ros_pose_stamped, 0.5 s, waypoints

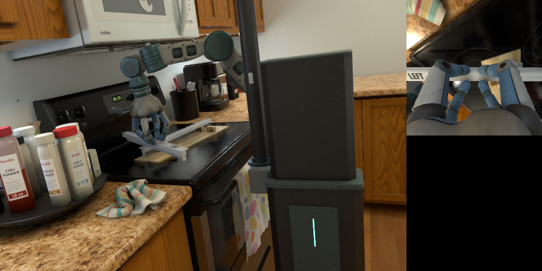R -77 535 1029, 9 -5 -99, 97 22 8, 32, tips 0 -25 155, 25 0 155, 0 26 156, -26 0 156. Base. Camera -1050 -84 1297, 89 39 -24, 37 -92 -14
pose: {position: {x: -0.0769, y: 0.5348, z: 1.0286}, orientation: {x: 0.624, y: 0.780, z: 0.009, w: 0.052}}
gripper: {position: 0.0323}
thumb: {thumb_x: 0.0000, thumb_y: -0.0254, thumb_z: 0.1550}
index: {index_x: 0.0253, index_y: 0.0000, index_z: 0.1549}
middle: {middle_x: 0.0000, middle_y: 0.0259, middle_z: 0.1555}
ring: {ring_x: -0.0257, ring_y: 0.0000, ring_z: 0.1556}
base: {forward: 0.0000, left: 0.0000, turn_left: 0.000}

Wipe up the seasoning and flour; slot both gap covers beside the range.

pose: {position: {x: -0.1609, y: 0.5308, z: 1.0138}, orientation: {x: 0.442, y: 0.895, z: 0.022, w: 0.051}}
gripper: {position: 0.0173}
thumb: {thumb_x: 0.0000, thumb_y: -0.0165, thumb_z: 0.1511}
index: {index_x: 0.0110, index_y: 0.0000, index_z: 0.1481}
middle: {middle_x: 0.0000, middle_y: 0.0105, middle_z: 0.1484}
ring: {ring_x: -0.0094, ring_y: 0.0000, ring_z: 0.1482}
base: {forward: -0.0001, left: 0.0000, turn_left: 0.000}
